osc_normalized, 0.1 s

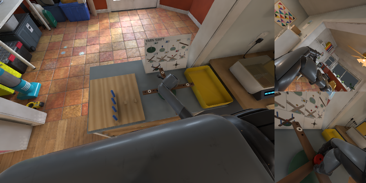R 455 -367 99, 1 1 -100, 47 -88 0, 30, tips 17 19 124, 25 66 125, 6 65 124, -14 43 56. L 436 460 773, 99 -13 1, -13 -96 -24, 96, tips 17 13 122, 29 -106 123, 6 -107 125, -18 -107 121. Base. Head -13 62. Camera 112 -15 778, 46 -11 -88, -23 -97 0

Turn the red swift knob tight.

[-0.002, -0.003, -0.001, -0.008, -0.006, -0.352, 0.68, 0.000, 0.000, 0.000, 0.000, 0.000, 0.000, 0.000, 0.000, 0.000, 0.000, 0.000, 0.000, 0.000, 0.000, 0.000, 0.000, 0.000, 0.000, -1.00, 0.000, 0.000, 0.000, 0.000, 0.000, 0.000, 0.000, 0.000, 0.000, 0.000, 0.000, 0.000, 0.000, 0.000, 0.000, 0.000, 0.000]
